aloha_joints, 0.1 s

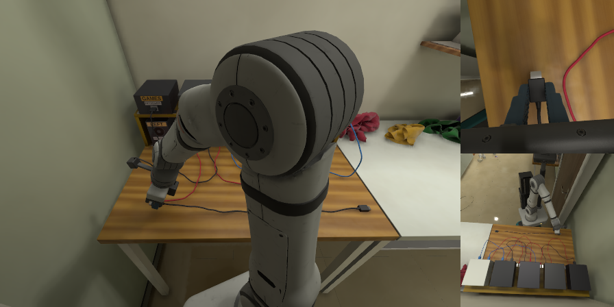R joints -22 5 131 30 31 -66, 426 208 838, 16 34 -93, 90 -43 0, 20. Torso joints 319. Base. Head -21 41. Camera 2 120 1359, 70 -27 -66, -36 -93 0
[-0.381, 0.081, 2.292, 0.519, 0.538, -1.159, 0.18, 0.319, 0.000, 0.000, 0.000, -0.370, 0.715]

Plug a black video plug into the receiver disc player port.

[-0.361, 0.050, 2.231, 0.407, 0.579, -0.922, 0.00, 0.319, 0.000, 0.000, 0.000, -0.370, 0.715]
